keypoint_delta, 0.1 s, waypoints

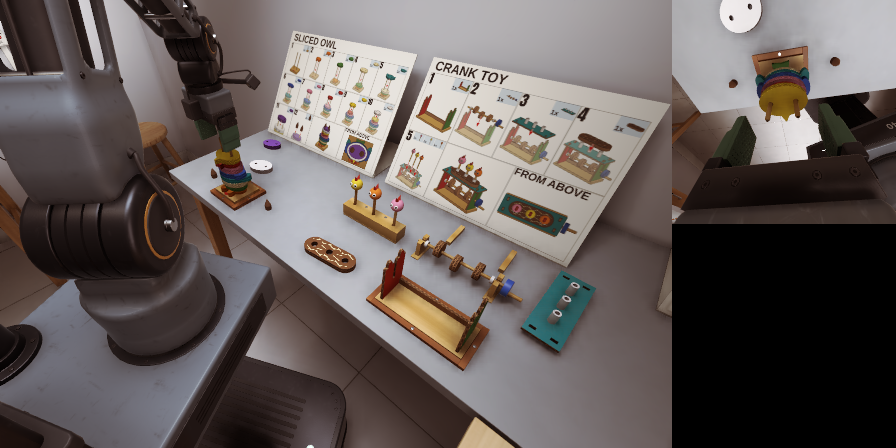R -259 323 646, 0 100 0, 75 0 -66, 78. Base. Camera 1227, -1 67 75, 100 2 0

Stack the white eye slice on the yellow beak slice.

R510482539532500523469499475 B500500500
